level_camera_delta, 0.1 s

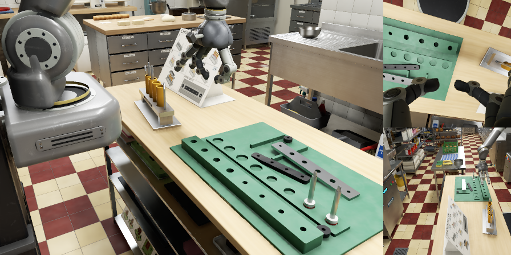R 60 299 947, -2 100 3, -66 -4 75, 28, tips 0 -27 157, 30 124 157, 0 24 160, -30 122 159. Base. Camera 1375, 0 44 90, 100 0 0

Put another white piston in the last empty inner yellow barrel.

R535506453499514499499t500500500i500499500m500500500r500504496 B500500500
